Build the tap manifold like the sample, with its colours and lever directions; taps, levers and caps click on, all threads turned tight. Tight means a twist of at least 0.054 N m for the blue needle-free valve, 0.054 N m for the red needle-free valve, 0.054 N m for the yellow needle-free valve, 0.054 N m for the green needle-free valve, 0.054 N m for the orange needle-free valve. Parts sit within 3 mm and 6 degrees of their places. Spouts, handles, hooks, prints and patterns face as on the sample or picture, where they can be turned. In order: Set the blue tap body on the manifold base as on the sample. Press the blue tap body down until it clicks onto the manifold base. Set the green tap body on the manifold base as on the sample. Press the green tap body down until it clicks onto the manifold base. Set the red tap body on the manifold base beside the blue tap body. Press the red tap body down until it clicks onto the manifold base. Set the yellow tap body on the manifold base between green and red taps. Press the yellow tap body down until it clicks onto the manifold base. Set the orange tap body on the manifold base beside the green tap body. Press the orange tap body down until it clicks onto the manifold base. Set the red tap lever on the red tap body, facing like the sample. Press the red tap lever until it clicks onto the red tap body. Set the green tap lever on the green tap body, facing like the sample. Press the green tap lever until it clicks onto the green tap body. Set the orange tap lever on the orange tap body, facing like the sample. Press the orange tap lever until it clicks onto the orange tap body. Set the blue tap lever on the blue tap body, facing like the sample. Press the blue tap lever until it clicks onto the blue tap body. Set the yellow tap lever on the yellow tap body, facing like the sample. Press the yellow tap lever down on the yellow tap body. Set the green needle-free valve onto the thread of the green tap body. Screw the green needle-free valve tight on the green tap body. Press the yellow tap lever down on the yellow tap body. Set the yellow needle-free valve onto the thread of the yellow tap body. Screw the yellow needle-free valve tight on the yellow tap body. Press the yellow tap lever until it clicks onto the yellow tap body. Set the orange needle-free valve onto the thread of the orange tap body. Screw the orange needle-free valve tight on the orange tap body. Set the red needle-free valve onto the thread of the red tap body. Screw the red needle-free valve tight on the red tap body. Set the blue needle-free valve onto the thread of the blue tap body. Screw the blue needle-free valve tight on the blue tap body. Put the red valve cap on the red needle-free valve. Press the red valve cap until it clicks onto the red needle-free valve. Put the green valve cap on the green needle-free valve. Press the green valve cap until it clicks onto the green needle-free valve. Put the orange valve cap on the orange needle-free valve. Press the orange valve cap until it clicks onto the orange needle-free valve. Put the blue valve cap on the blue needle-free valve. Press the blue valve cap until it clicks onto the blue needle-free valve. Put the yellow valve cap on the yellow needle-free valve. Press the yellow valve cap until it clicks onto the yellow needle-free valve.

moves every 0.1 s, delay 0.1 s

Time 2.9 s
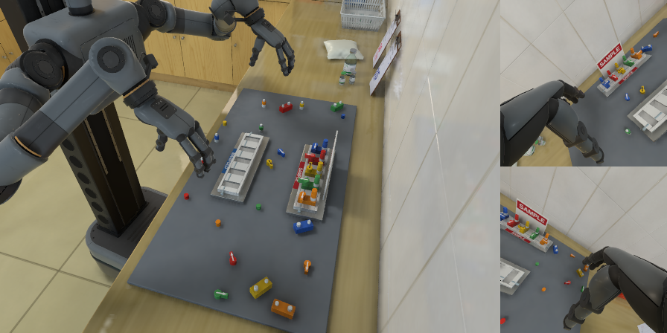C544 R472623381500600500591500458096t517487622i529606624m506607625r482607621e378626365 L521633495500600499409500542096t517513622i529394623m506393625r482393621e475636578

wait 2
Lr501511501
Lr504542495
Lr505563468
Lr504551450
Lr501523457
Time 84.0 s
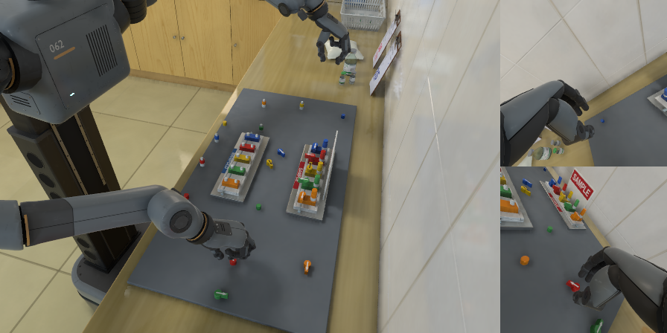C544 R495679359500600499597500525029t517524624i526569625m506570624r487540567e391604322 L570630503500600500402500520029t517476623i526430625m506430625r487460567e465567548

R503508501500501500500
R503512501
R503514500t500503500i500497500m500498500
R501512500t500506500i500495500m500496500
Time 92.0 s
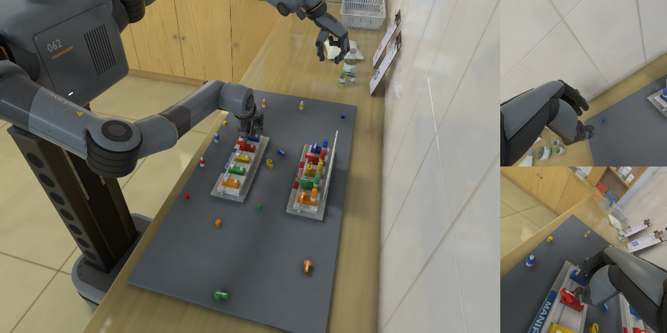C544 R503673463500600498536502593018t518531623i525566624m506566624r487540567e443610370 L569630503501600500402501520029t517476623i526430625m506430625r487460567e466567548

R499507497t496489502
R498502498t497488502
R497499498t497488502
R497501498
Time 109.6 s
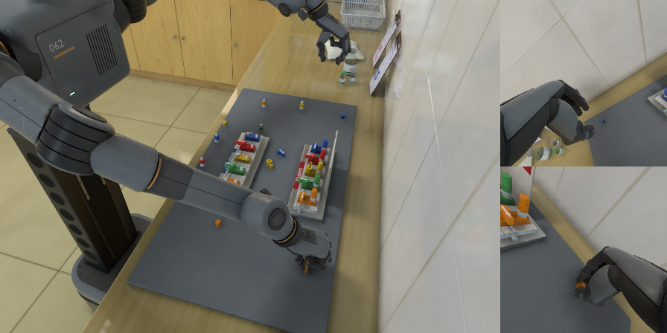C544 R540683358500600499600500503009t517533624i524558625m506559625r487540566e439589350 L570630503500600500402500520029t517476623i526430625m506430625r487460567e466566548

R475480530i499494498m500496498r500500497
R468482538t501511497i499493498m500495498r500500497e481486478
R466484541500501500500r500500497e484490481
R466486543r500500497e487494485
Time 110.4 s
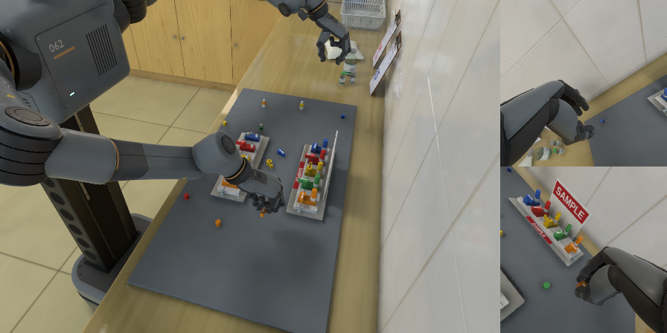C544 R513670390502600499600498499008t517534624i524557625m506559624r487540559e427581336 L570630503500600500402500520029t517476623i526430625m506430625r487460567e466567548

R465498543500501500500
R465500543500501500500r500501499
R466503543500502501500e510512510
R468505539e512511512
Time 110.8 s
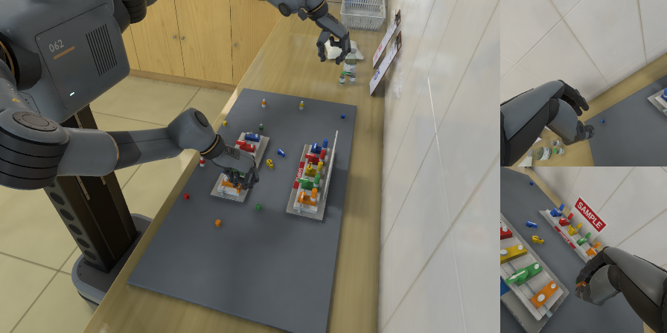C544 R498669408503600499600497497008t517534624i524557625m506559624r487542557e428583337 L570630503500600500402500520029t517476623i526430625m506430625r487460567e466567548

R477504529500501500500e510507510
R485503517
R494500508
R498501502
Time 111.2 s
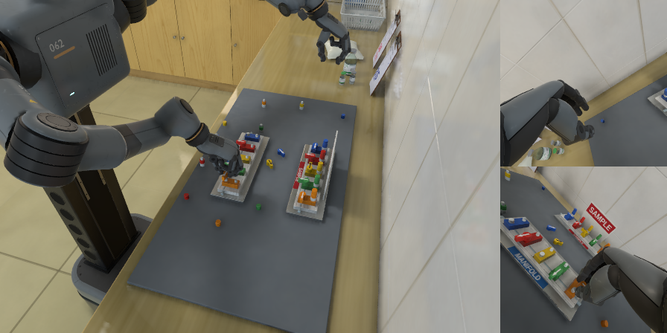C544 R489671419503600499600497496008t517534624i524557625m506559624r487542557e432587341 L570630503500600500402500520029t517476623i526430625m506430625r487460567e466567548

hold
hold
R499503500500498500500
R499506500500496500500
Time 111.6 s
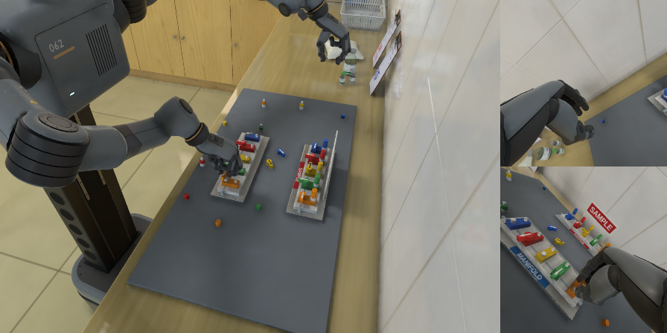C544 R489671419503600499600497496008t517534624i524557625m506559624r487542557e433587342 L570630503500600500402500520029t517476623i526430625m506430625r487460567e466567548

R500507500500496499500
R500507500
R500507500500499500500
R500506500
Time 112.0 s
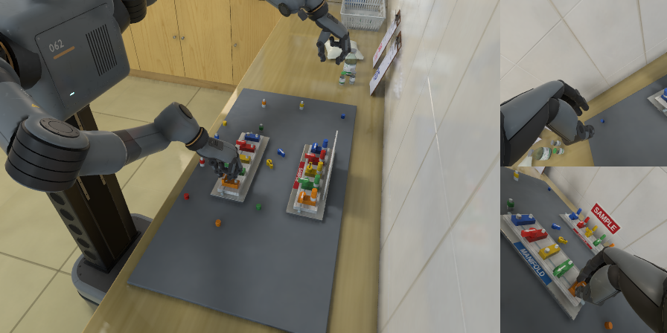C544 R489674419503600499600497500008t517534624i524557625m506559624r487542557e432589341 L570630503500600500402500520029t517476623i526430625m506430625r487460567e466567548

R500505500
R500505500
hold
hold
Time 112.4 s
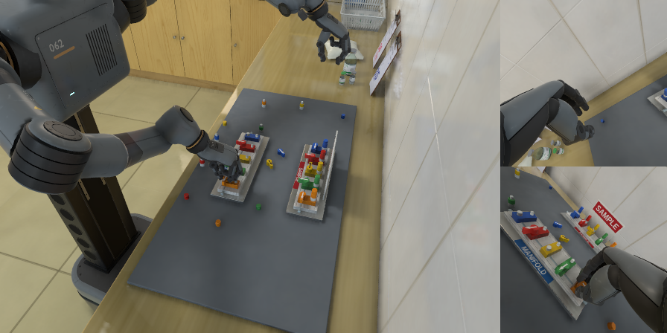C544 R489676419503600499600497501008t517534624i524557625m506559624r487542557e432591342 L570630503500600500402500520029t517476623i526430625m506430625r487460567e466567548

Rt501508498i500496499m500496499r500501499
Rt500503499i500498499m500499499r500501500
Rt500499500i500501500m500501500r500499500
Rt500499500i500501500m500501500r500499501
Rt500498500i500502500m500502500
Rt500498500i500502500m500503500
Rt500494500i501507500m500506500r500500501
Ri501509500m500507500r500499505
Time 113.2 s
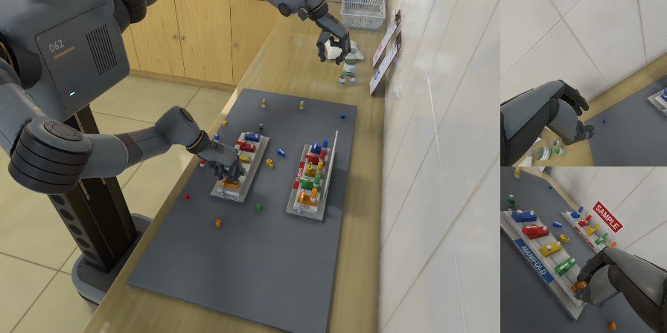C544 R489676419503600499600497501014t517530624i525560625m506562624r487542557e432591342 L570630503500600500402500520029t517476623i526430625m506430625r487460567e466567548

Ri501506500m500508501r500499505
Rm500508502r500499506
Rr500499505
Rm500507502
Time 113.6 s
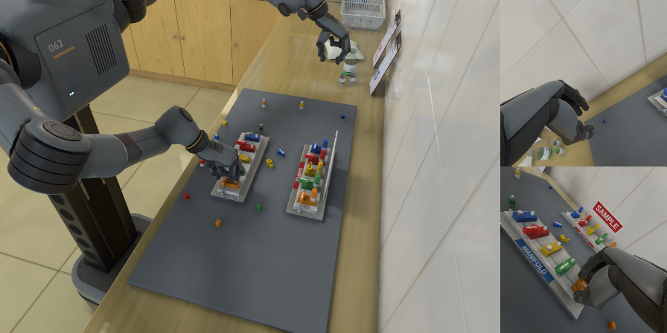C544 R489676419503600499600497501024t517526624i525567625m506566623r487540564e432591342 L570630503500600500402500520029t517476623i526430625m506430625r487460567e466567548

Rm500508502r500500502
hold
Rm500508502
R501500499m500509502
R501496499
R503491499m500508502
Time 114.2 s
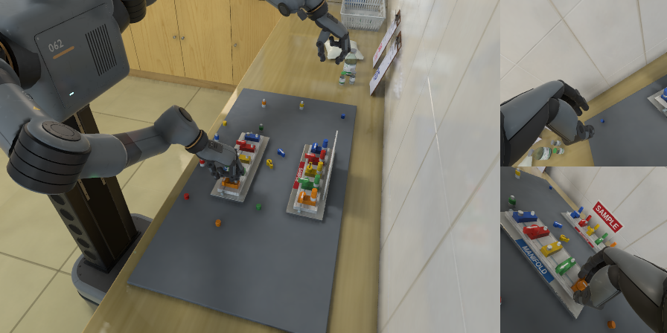C544 R488676419503600499600497501026t516526624i525567625m506568624r487540567e432591342 L570630503500600500402500520029t517476623i526430625m506430625r487460567e466567548

R506490499
R509491499500500501500m500497500
R514495497500500501500m500494499e504491503
R515499497500500501500m500494499
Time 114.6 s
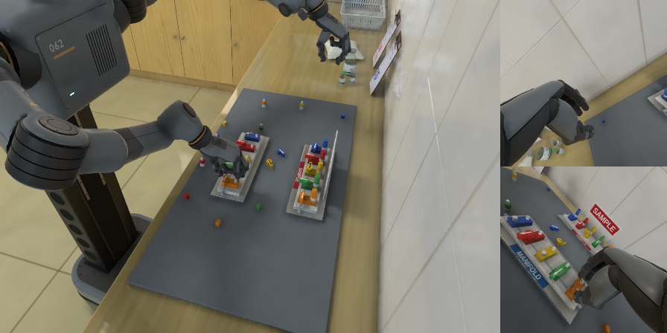C544 R492672419502600499600498501028t516526624i525567625m506573626r487540567e432588341 L570630503500600500402500520029t517476623i526430625m506430625r487460567e466567548

R510505497m500496499
R504508498
R500510497
R498514496500500501500t501502500
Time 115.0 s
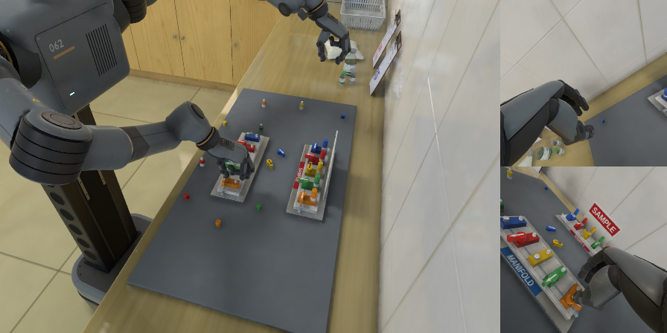C544 R495673418502600499600498501027t516525624i525567625m506568624r487540567e434587343 L570630503500600500402500520029t517476623i526430625m506430625r487460567e466567548

R498516495
R499518495
R500517495
hold
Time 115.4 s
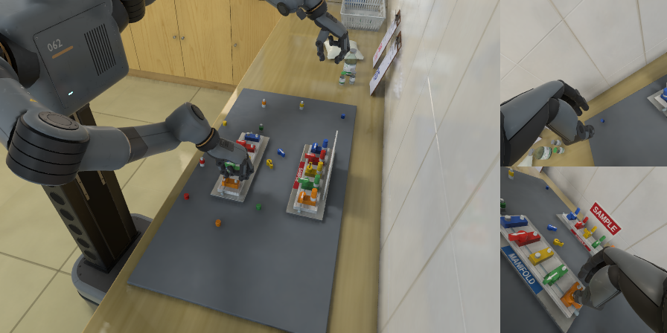C544 R495673418501600500600499501025t517526623i525567625m506568624r487540567e433588342 L569630504501600500402501520029t517476623i526430625m506430625r487460567e466567548

Rt499500501
hold
Rt499499501i500501500m500501500 L502502498
R500514496 L499505494500497501500
R500509496t499498501 L494510488500493501500
R501499494 L484518477500487500500
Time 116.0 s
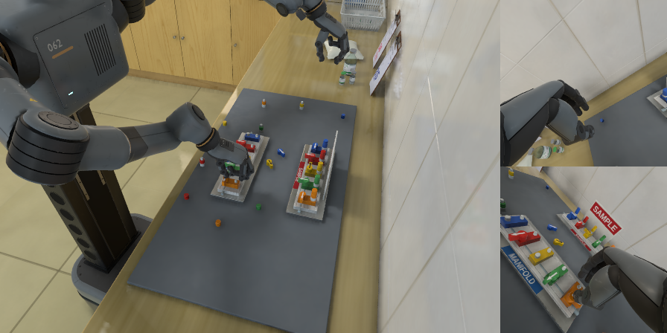C544 R495673418500600500600500501025t517526623i525568625m506568624r487540567e433588342 L569630503500600500402500518029t517476623i526430625m506430625r487460567e465567548

R500488489499501498500e494489493 L476524468500482500500
R498478478500503498500e488481486 L471528464500479500500
R496473466500504499500 L468530464500478500500
R495474458500504500500t500500499 L468532465500478500500
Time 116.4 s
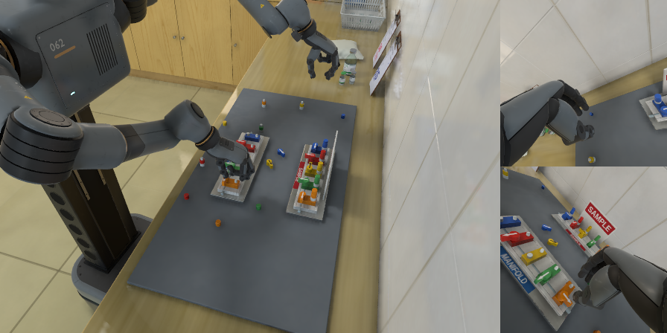C544 R495668413501600499600499499028t517524624i525568625m506569624r487540567e431583339 L560640491500600500400500494029t517476623i526430625m506430625r487460567e467569548

R496474455500504500500 L471533465500479500500
R497476454500505500500e466477480 L472536465500479500500e525522479
R497477454500505500500e465477483 L473537466500479500500e527524474
R496478453500505500500e464480485 L473537468500480500500
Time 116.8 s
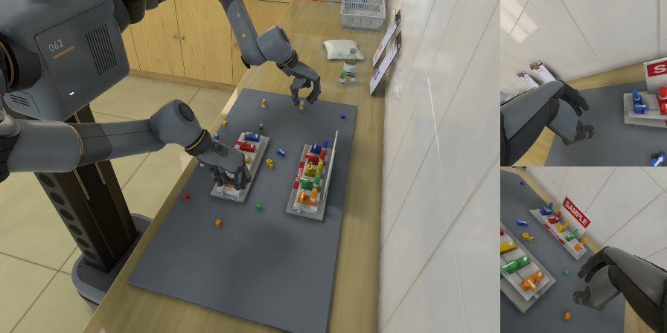C544 R493657394501600499600499492027t517525623i525568625m506569624r487540567e417573329 L547655476500600500407500463029t517476623i526430625m506430625r487460567e476578541

R495478453500505500500e463482487 L473537469500481500500
R495479452500505500500e464484490 L474538470500482500500
R495481452500505500500e465486493 L477536472500483500500
R496482451500505500500 L483527480500487500500
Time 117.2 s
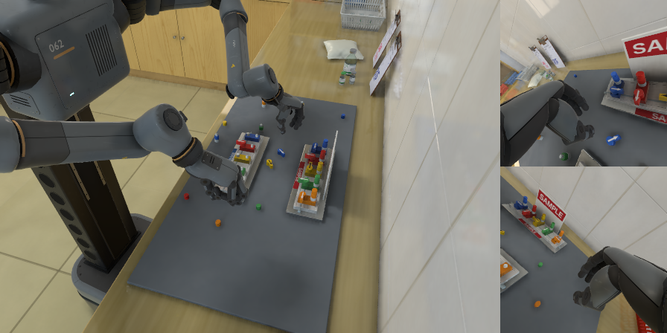C544 R491648373501600499599499485027t517524623i525568625m506569624r487540567e401566323 L535671462500600500422500438029t517476623i526430625m506430625r487460567e486590527

R496482451500505501500 L489517488500492500500
R495482451500505500500 L495508495
R495484451500505500500
R495485450500505500500
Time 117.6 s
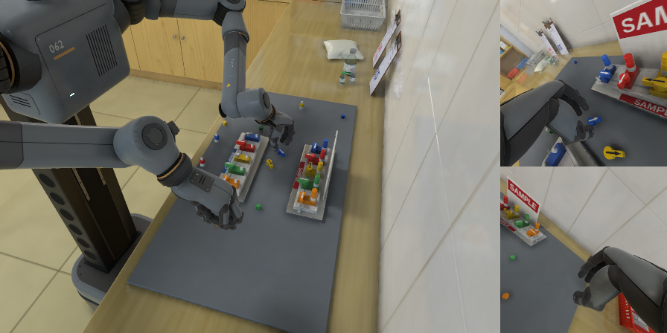C544 R490640352501600500597499478027t517524623i525568625m506569624r487540567e387561321 L530679456500600500431500428029t517476623i526430625m506430625r487460567e489598519

R496486450500505500500e481494501
R496487449499505500500e485494502
R495489450499505500500e488495502
R495490452500506500500e491498501
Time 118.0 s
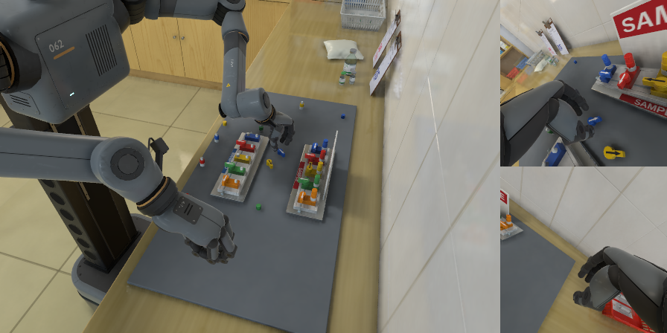C544 R488634330501600500596500471027t517524623i525568625m506569624r487540567e378559322 L530679456500600500431500428029t517476623i526430625m506430625r487460567e488598519

R496491455500505500500
R497494467500503500500
R498497480499502500500
R499499491 L500500500
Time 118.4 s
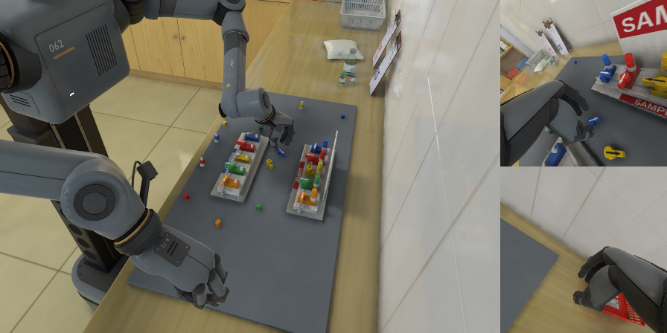C544 R486631312500600501593500464027t517524623i525568625m506569624r487540567e375559322 L530679456500600500431500428029t517476623i526430625m506430625r487460567e488598519

hold
hold
hold
hold
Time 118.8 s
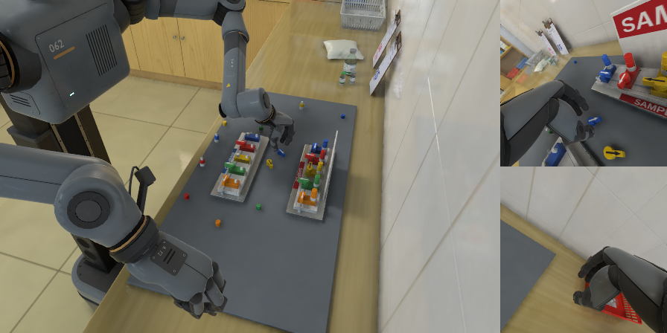C544 R486630309500600500593499463027t517524623i525568625m506569624r487540567e375559322 L530679456500600500431500428029t517476623i526430625m506430625r487460567e489598519

L501504501
L502508502
L501512502
L500514501499500499500t500498501i500503500m500503500
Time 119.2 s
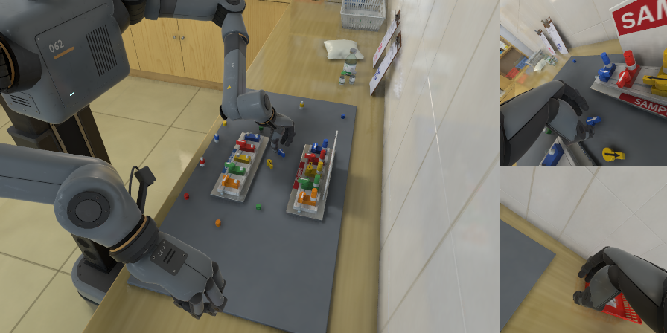C544 R486630309500600500593500463027t517524623i525568625m506569624r487540567e375559322 L531681456500600500431500428029t517476623i526430625m506430625r487460567e488598519

L500512501t500496501i500505500m500505500
L500507501t500495500i499505500m500505500
L500503500t500494500i499506500m500505500
Lt500494500i499506500m500505500
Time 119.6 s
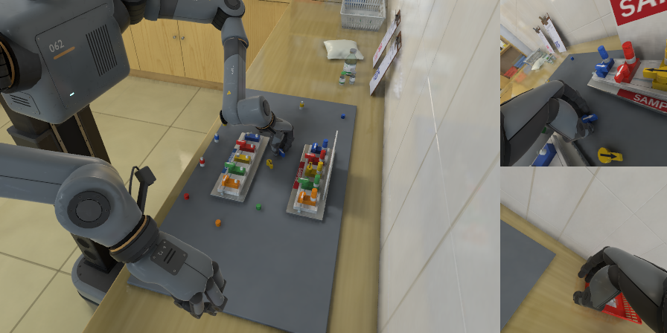C544 R486630309500600500593500463027t517524623i525568625m506569624r487540567e375559322 L531686457501600499431500428021t517472624i525435625m506435625r487460567e488601519

Li499506500m500506500
Lt500495500i499506500m500506500
Li499506500m500506500
L500499500t500497499i500502499m500501499
